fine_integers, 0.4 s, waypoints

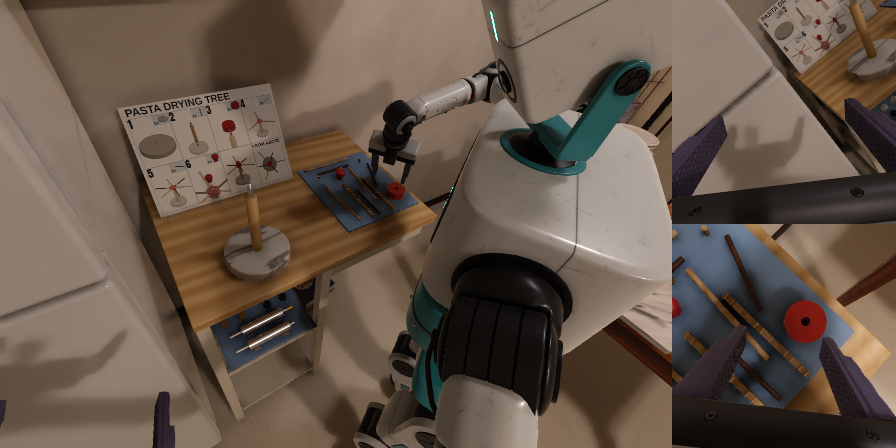R 342 -381 107, 6 -39 -92, -99 -13 -1, 79. L 382 460 317, 74 -58 -33, -67 -61 -43, 128. Base. Camera 143 439 716, 28 -64 -72, -88 -48 9
34166,-38086,10651,21352,-18835,4429,7946,38236,46017,31745,20860,-13376,17489,12800,0,0,0

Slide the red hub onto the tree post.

31834,-42348,6815,21566,-17858,4994,8246,38260,46031,31731,20876,-13376,17482,12800,-4,1,1
